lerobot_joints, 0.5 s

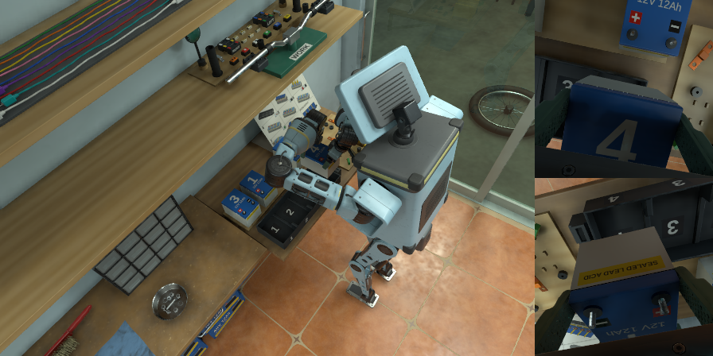R joints 108 4 -86 124 82 -98 117, 286 36 225, 38 1 -93, -2 100 0, 99. L joints 112 21 -94 108 91 -86 -92, 406 38 224, 21 0 -98, 1 -100 0, 99. Torso joints 519. Base. Camera -287 895 1474, 47 -39 -79, -76 -64 -14
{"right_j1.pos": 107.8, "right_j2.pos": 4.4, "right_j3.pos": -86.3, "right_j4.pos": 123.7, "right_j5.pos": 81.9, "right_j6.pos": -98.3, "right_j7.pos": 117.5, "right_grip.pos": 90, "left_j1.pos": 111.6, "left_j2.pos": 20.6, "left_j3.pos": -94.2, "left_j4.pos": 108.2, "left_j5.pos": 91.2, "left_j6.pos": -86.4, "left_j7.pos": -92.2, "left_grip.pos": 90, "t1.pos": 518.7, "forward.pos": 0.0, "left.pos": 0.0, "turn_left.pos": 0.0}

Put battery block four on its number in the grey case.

{"right_j1.pos": 103.4, "right_j2.pos": 3.1, "right_j3.pos": -91.9, "right_j4.pos": 124.5, "right_j5.pos": 75.8, "right_j6.pos": -96.3, "right_j7.pos": 120.5, "right_grip.pos": 81, "left_j1.pos": 106.9, "left_j2.pos": 21.0, "left_j3.pos": -96.9, "left_j4.pos": 110.4, "left_j5.pos": 86.0, "left_j6.pos": -83.5, "left_j7.pos": -90.8, "left_grip.pos": 81, "t1.pos": 519.9, "forward.pos": -0.1, "left.pos": 0.1, "turn_left.pos": 0.0}
